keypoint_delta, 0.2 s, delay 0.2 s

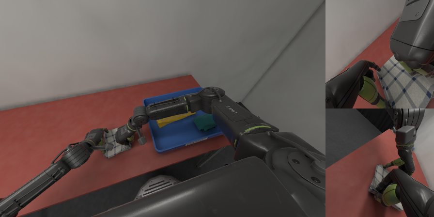R -186 581 225, 0 100 1, -95 0 -30, 1, tips 13 32 124, 19 48 125, 5 48 126, -13 47 122, -28 49 109. L -316 587 246, -4 99 15, 20 15 -97, 67, tips 11 14 122, 21 -94 125, 7 -44 74, -10 -40 66, -21 -39 59. Base. Camera 608, 0 78 62, 100 0 0

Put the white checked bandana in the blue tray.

R500500501495500498504500500t504521493i501490495m500493497r500500500l500500500 L500500498499499508501499499t501499500i500499500m500500499r500500500l500500500 B500500500
